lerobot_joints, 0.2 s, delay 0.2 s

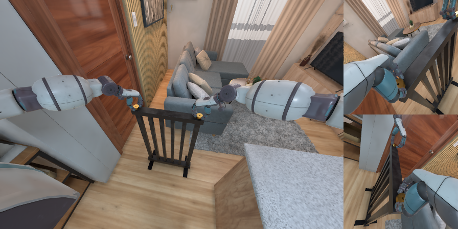R joints 110 31 -108 91 101 -36 -21, 733 31 910, 0 0 -100, 29 96 0, 29, tips 23 36 152, 31 83 154, 5 88 154. L joints 74 79 -68 104 73 -41 13, 668 473 908, -1 -1 -100, -96 27 0, 30, tips 22 -35 152, 31 -83 154, 5 -87 154. Torso joints 491. Base. Head 20 46. Camera 185 27 1458, 65 24 -72, 34 -94 0
{"right_j1.pos": 109.7, "right_j2.pos": 31.3, "right_j3.pos": -107.6, "right_j4.pos": 91.1, "right_j5.pos": 101.2, "right_j6.pos": -35.9, "right_j7.pos": -21.4, "right_grip.pos": 25, "right_thumb_x.pos": 22.7, "right_thumb_y.pos": 35.7, "right_thumb_z.pos": 152.1, "right_index_x.pos": 31.5, "right_index_y.pos": 83.4, "right_index_z.pos": 154.0, "right_middle_x.pos": 5.2, "right_middle_y.pos": 87.6, "right_middle_z.pos": 154.3, "left_j1.pos": 74.2, "left_j2.pos": 79.4, "left_j3.pos": -68.3, "left_j4.pos": 104.3, "left_j5.pos": 72.6, "left_j6.pos": -40.6, "left_j7.pos": 13.2, "left_grip.pos": 25, "left_thumb_x.pos": 22.2, "left_thumb_y.pos": -34.8, "left_thumb_z.pos": 152.2, "left_index_x.pos": 31.1, "left_index_y.pos": -82.9, "left_index_z.pos": 153.6, "left_middle_x.pos": 5.2, "left_middle_y.pos": -87.0, "left_middle_z.pos": 154.0, "t1.pos": 491.2, "forward.pos": 0.0, "left.pos": 0.0, "turn_left.pos": 0.0, "pan.pos": 20.0, "tilt.pos": 46.0}

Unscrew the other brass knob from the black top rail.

{"right_j1.pos": 102.4, "right_j2.pos": 26.1, "right_j3.pos": -96.1, "right_j4.pos": 76.9, "right_j5.pos": 119.1, "right_j6.pos": -60.8, "right_j7.pos": -68.7, "right_grip.pos": 12, "right_thumb_x.pos": 24.8, "right_thumb_y.pos": 67.8, "right_thumb_z.pos": 140.3, "right_index_x.pos": 29.7, "right_index_y.pos": 62.9, "right_index_z.pos": 147.2, "right_middle_x.pos": 6.8, "right_middle_y.pos": 73.6, "right_middle_z.pos": 149.4, "left_j1.pos": 72.1, "left_j2.pos": 77.5, "left_j3.pos": -66.4, "left_j4.pos": 110.5, "left_j5.pos": 46.0, "left_j6.pos": -55.6, "left_j7.pos": 58.9, "left_grip.pos": 13, "left_thumb_x.pos": 26.4, "left_thumb_y.pos": -68.8, "left_thumb_z.pos": 139.2, "left_index_x.pos": 29.2, "left_index_y.pos": -62.3, "left_index_z.pos": 146.5, "left_middle_x.pos": 6.3, "left_middle_y.pos": -74.7, "left_middle_z.pos": 150.1, "t1.pos": 491.9, "forward.pos": 0.1, "left.pos": 0.0, "turn_left.pos": 0.0, "pan.pos": 20.0, "tilt.pos": 46.0}
